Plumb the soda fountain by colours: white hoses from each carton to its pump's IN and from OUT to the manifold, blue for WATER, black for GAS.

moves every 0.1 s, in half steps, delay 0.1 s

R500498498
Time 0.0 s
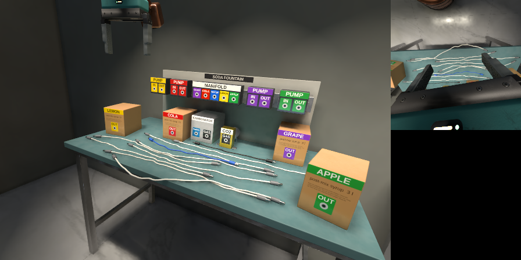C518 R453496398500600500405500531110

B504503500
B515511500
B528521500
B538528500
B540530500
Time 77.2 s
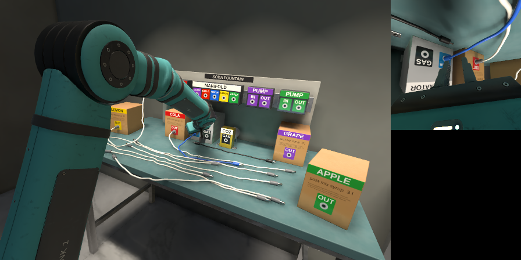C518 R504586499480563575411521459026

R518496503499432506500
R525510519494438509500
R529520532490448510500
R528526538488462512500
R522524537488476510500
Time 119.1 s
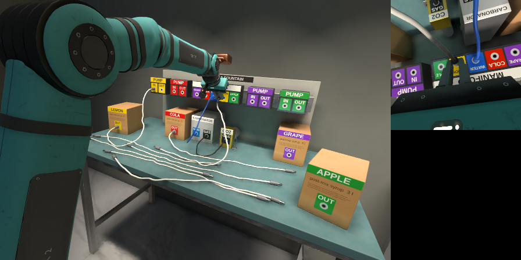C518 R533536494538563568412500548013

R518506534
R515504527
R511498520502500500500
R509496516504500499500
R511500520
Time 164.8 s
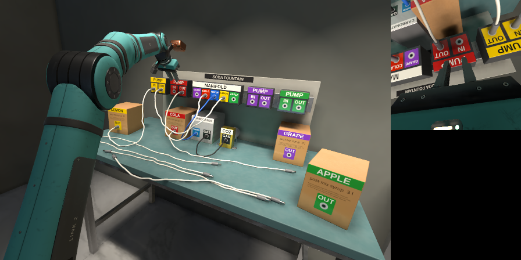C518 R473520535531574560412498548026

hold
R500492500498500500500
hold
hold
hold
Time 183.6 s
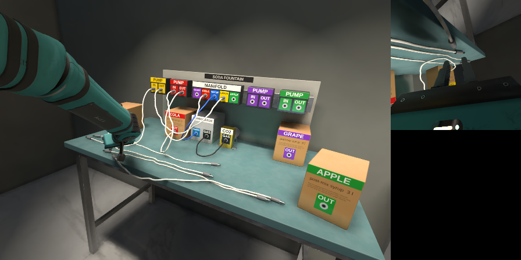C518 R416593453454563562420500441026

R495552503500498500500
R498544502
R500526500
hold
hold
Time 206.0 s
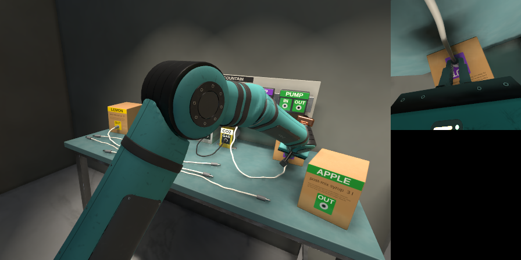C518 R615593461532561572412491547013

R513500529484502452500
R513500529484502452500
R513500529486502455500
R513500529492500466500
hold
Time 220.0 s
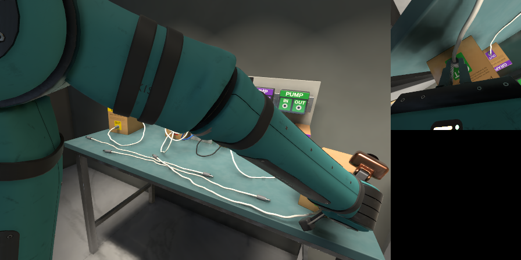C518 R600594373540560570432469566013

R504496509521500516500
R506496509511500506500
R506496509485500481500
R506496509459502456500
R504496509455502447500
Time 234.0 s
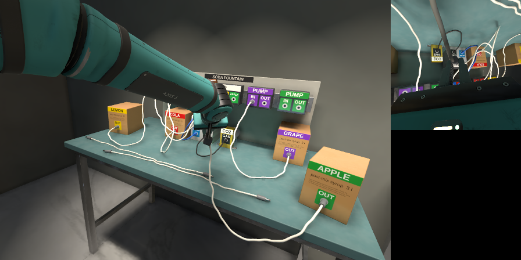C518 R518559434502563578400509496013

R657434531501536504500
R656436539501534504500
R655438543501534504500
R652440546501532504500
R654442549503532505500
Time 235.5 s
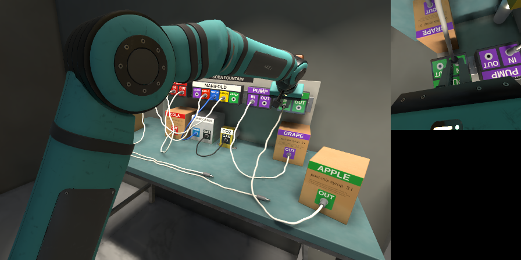C518 R597535458537563569412500548013

R498498500
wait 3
R496496499
hold
hold
R503500515505500497500
R511504528509500496500
R514506533509500496500
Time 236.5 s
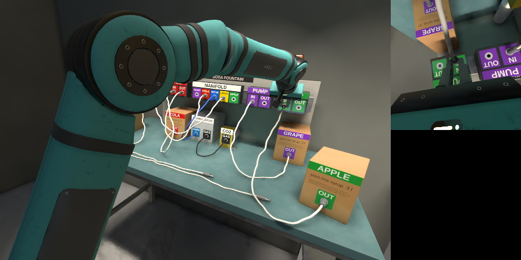C518 R597535459538561569412500548013

R511502528
R507498520504500499500
R505494515
R504496511502500498500
hold
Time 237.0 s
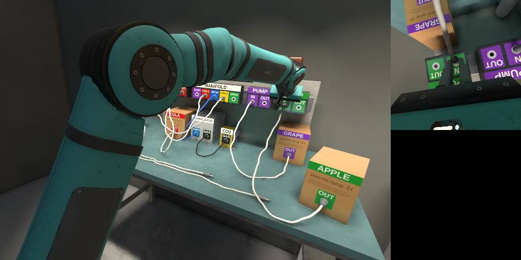C518 R600536464538558572412500548013

hold
hold
R502498513504500499500
R508498522505500495500
R511498528499500484500
R509498526493500470500
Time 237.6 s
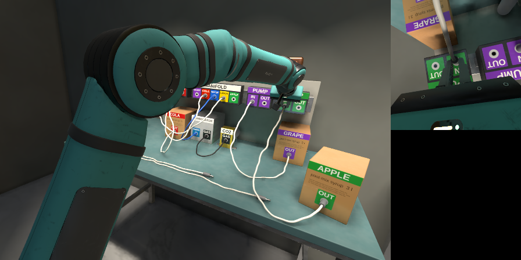C518 R602536467540557572412500548013

R508498524486500463500
R504498521485500461500
R504498521491498472500
hold
R507498520503498492500
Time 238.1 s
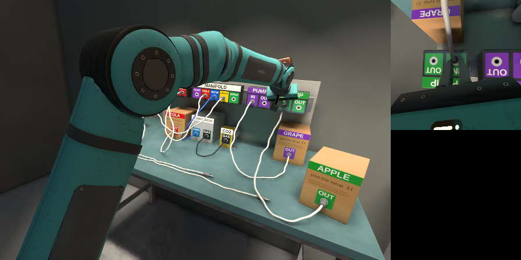C518 R602536468552555565415524547013

hold
hold
R510498522513500508500
R512498525520498522500
R512498525526498535500
R512498525528498538500
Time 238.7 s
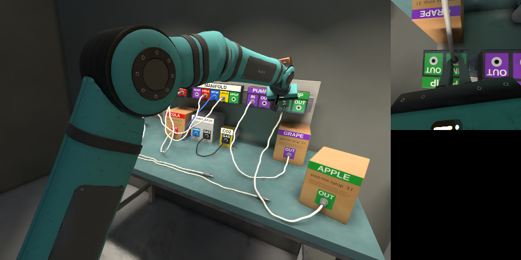C518 R602536468549556567414519547013

R512498525530498538500
R512498525528498536500
R512498525524500525500
hold
hold
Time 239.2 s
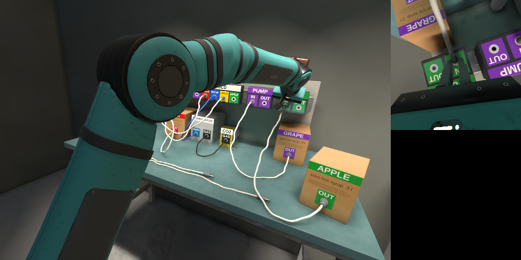C518 R602536468531557576413486547013

hold
hold
R505498517504500499500
R501496508502500500500
R496496499498500502500
R491494494497500504500
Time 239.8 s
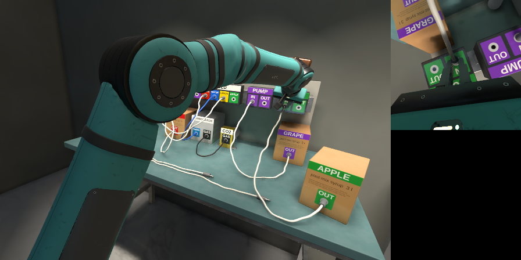C518 R602536468531557576413485547013

R492494497498500502500
R496496501500500500500
hold
hold
R496496501
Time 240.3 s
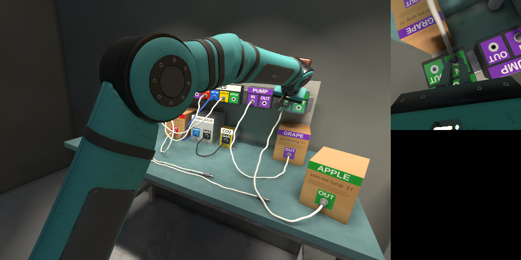C518 R602536468531558575413485548013

hold
hold
R496496501502498500513
hold
R496496499
R498496498500500500500
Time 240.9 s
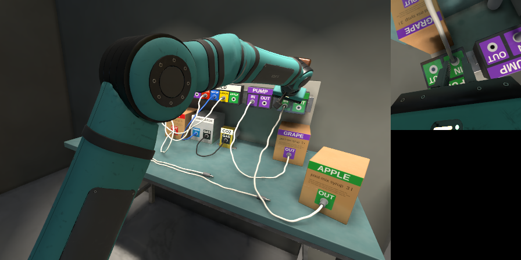C518 R602536468530558576413484547026

R492492488
R483486472
R460478452
R433472433500496498500
R401474429498492498500
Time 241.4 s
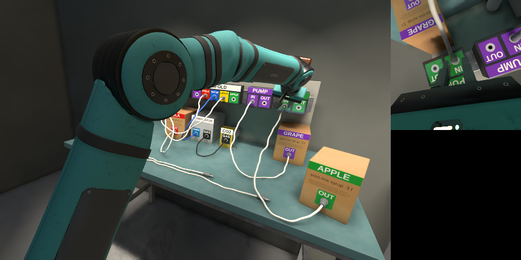C518 R599535463530558576413484547026

R372482434498488498500
R351494448496484499500
R339504460496482499500
R334510472496480497500
R333516480498480498500
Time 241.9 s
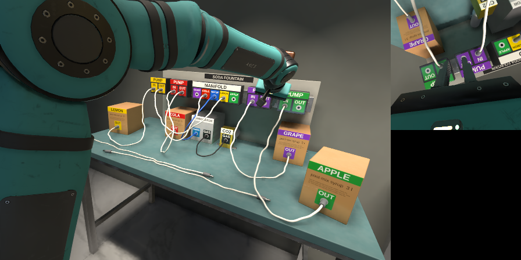C518 R574532452525558577409486540026

R332518485496478497500
R331520489496478497500
R330522493496476497500
R332526498498474498500
R331530500498470498500
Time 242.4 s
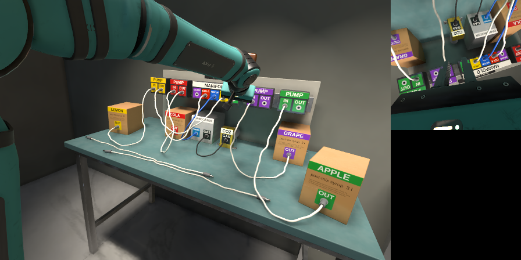C518 R536537449514559579404489524026

R331532502498468498500
R330536505496464497500
R332538508496462497500
R333542510498458498500
R333546512498454498500
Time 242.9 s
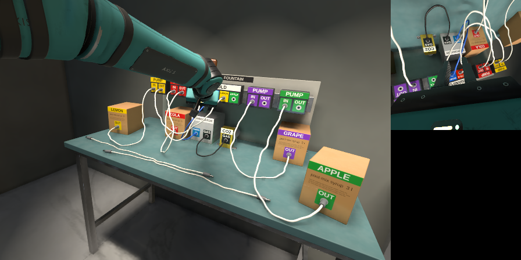C518 R504544450498560580400492504026

R335548514498448498500
R336552519498446498500
R338558521500442498500
R339560525500440498500
R340562528500436498500
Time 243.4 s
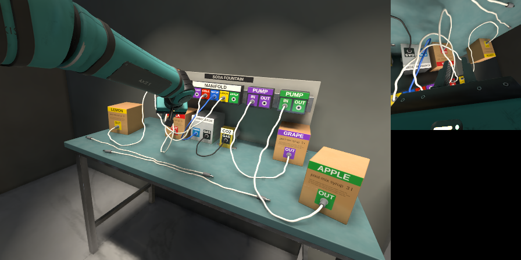C518 R467556454470562573406495465026

R342564530500434498500
R346568531500432498500
R348568531502432498500
R350570531502430498500
R352572532502430498500
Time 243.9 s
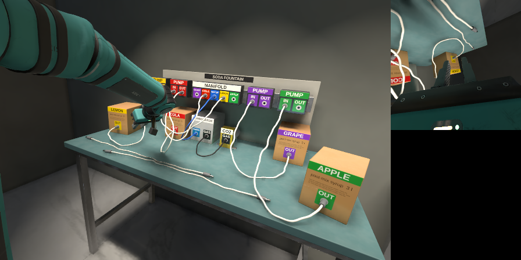C518 R438569460444563554429498430026

R360570531502434498500
R373570529502440500500
R400564524502448500500
R432558516500460502500
R462542509500472502500
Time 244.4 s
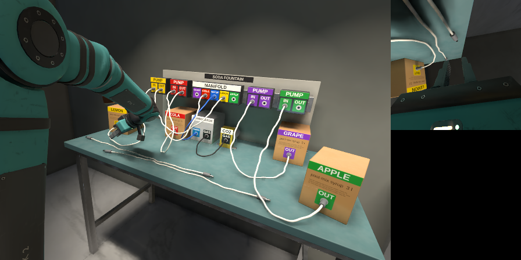C518 R409584466427563526467500406026

hold
hold
hold
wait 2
R502498498
R504498499
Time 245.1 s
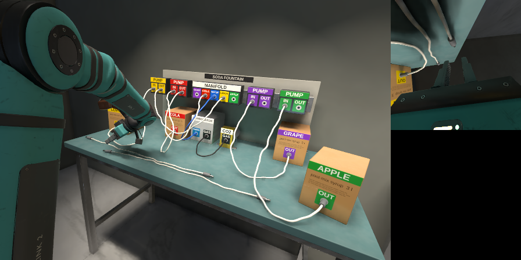C518 R405590467424563516479500402026

hold
hold
hold
R498512498500498498500
R494526497500496498500
R490546498500494500500
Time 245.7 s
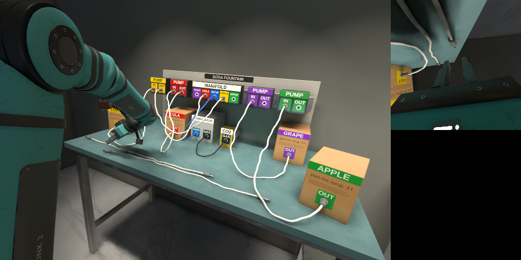C518 R405591467424563516479500402026

R490556498
R492556499500496500500
R496546497
R498524498
hold
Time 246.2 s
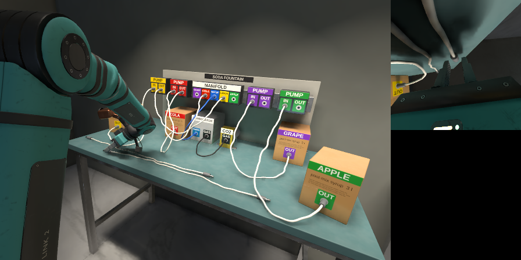C518 R403601467424563514482500402026

hold
hold
R500498498500500500474
hold
hold
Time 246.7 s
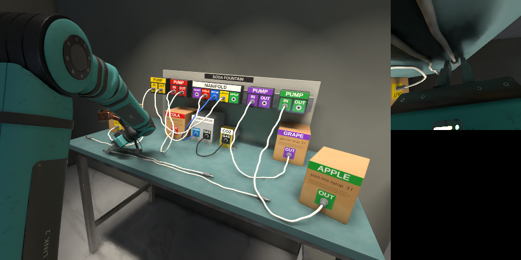C518 R403603467424563513482500402014

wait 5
R500494498
R498476502
R491452504
R486418508502502500500
R482388511502506500500
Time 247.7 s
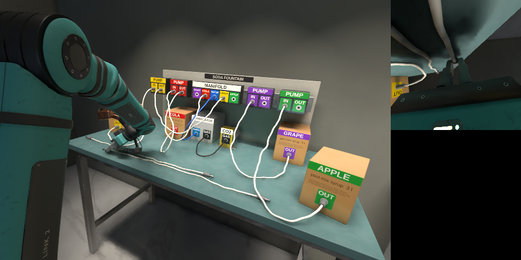C518 R402599468424563513482500402013

R481362515502512500500
R483344517502520500500
R486336520502526502500
R490332521502532502500
R496332522500536500500
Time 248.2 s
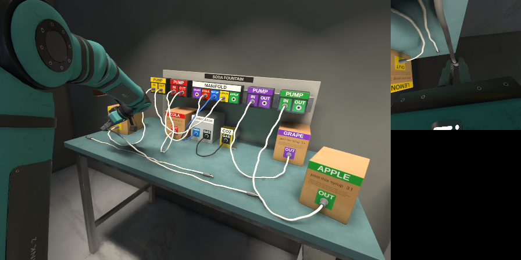C518 R399573471426563521473500404013

R504334523500542500500
R528338527502550500500
R553348532502558500500
R590370539502566500500
R618394542502570500500
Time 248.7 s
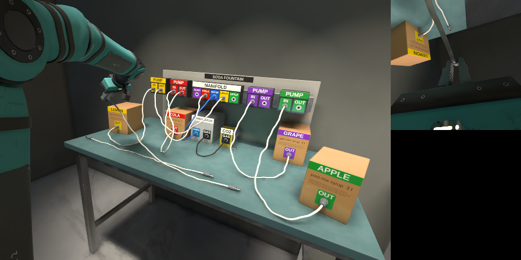C518 R402539477436563543444500417013

R642422544502574500500
R658446545502574498500
R664464546502576498500
R669480545502576498500
R668494547500576498500
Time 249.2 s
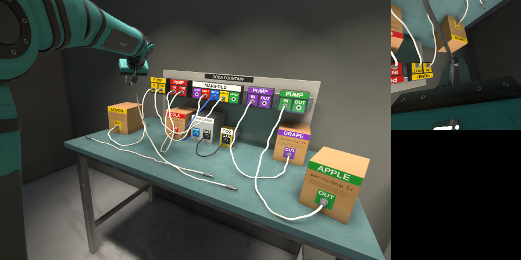C518 R430523486465563569410499455013

R670506547500576498500
R670522549501574496500
R670534549501574496500
R665542553501572496500
R661544554500568498500
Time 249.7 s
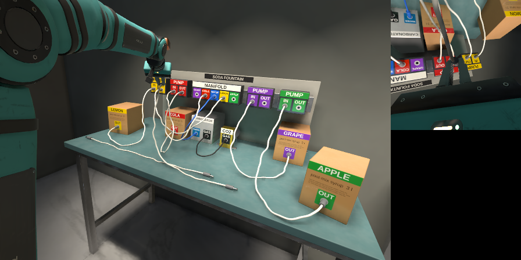C518 R468525498509563577401499513013

R649546554500558498500
R633544553500546498500
R602538545498530498500
R573530536498518498500
R541518522
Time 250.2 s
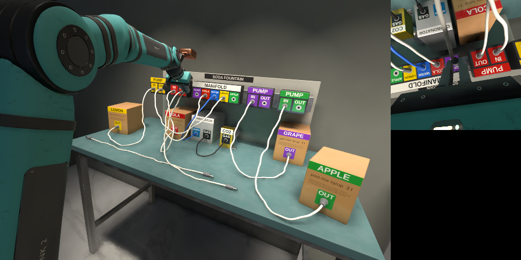C518 R494533508534563570411499545013

hold
R506500501
hold
hold
hold
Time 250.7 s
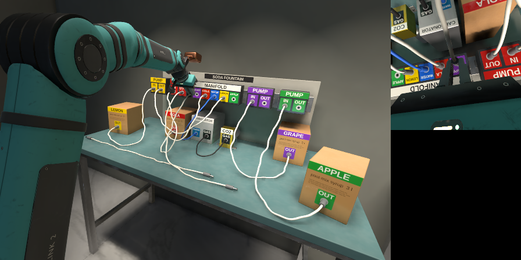C518 R499535511537563568412500548013

hold
hold
R500500498
hold
hold
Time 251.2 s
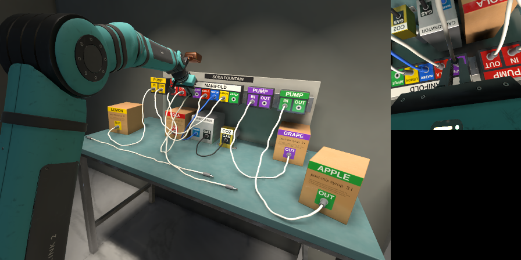C518 R499536511537563568412500548013

hold
hold
R508500514
R515502529
R518504534
R515502527
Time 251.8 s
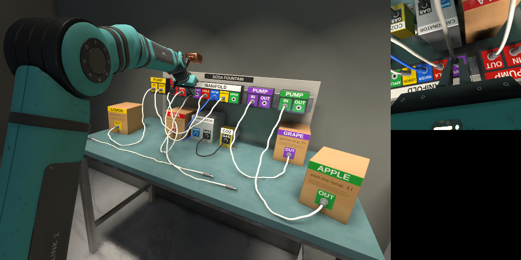C518 R500536514537563568412500548013

R511496518502500498500
R509496516504500499500
R512498521505500497500
R514498525505498495500
R515498527501500484500
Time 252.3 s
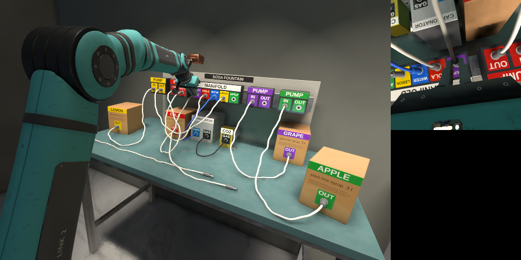C518 R503537519538562568412500548013

R515498527495500471500
R513498527489500461500
R512496525487500461500
R510498522493500470500
hold
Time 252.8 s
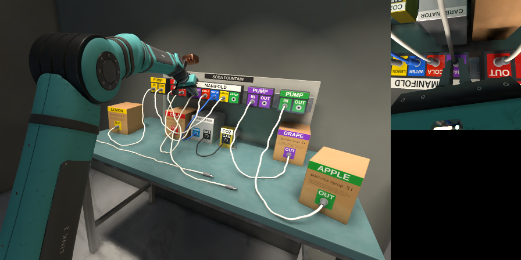C518 R504537520550561562415522548013

R512498523506498491500
hold
hold
hold
R514498523515498509500
R514498523520496522500
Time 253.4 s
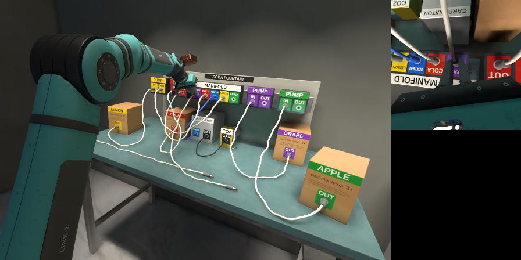C518 R504537520552560561415525547013

R514500523527496531500
R514498521528498534500
R510498514520500524500
R503496505509500516500
R499496496501500506500
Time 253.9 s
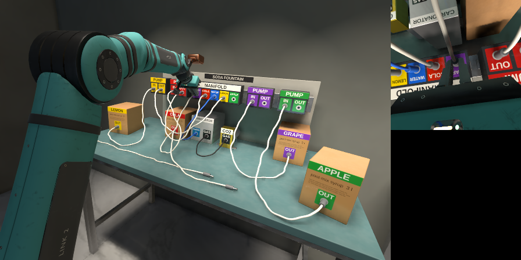C518 R504537520538562568412502548013

R494494491497500504500
R497496493
R498496498500500502500
R500496498
hold
hold
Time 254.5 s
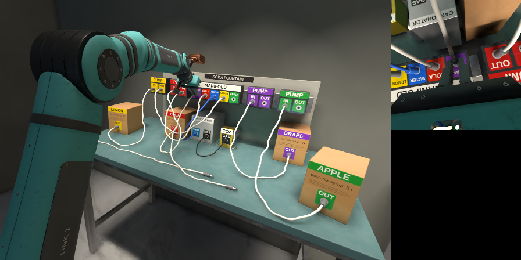C518 R504537520537563568412500548013

hold
hold
R499494496
R497494495
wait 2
R497494495500500500513
hold
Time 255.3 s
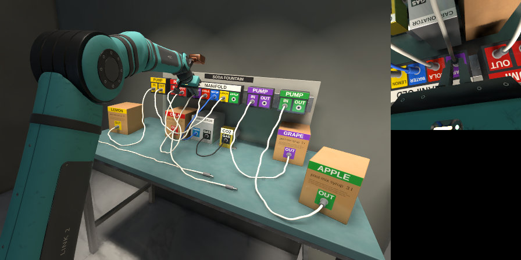C518 R504537520537563568412500548026

R499496496
hold
R496496489
R487492473
R472484444
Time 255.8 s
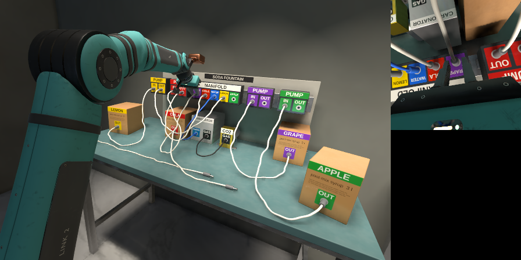C518 R503536519537563568412500548026

R460480417500502500500
R453478388500506500500
R455486366500512500500
R467500350500520500500
R484516343500528500500
